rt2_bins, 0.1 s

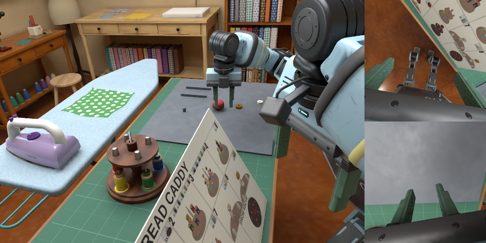R 220 -496 122, 0 0 -100, -89 45 0, 39. L 361 53 300, 0 0 -100, 0 -100 0, 110. Base. Camera 618 301 592, -25 -82 -52, -94 33 -7

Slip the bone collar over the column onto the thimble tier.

0 112 119 125 128 128 128 165 128 128 128 128 128 128 0 128 128 128
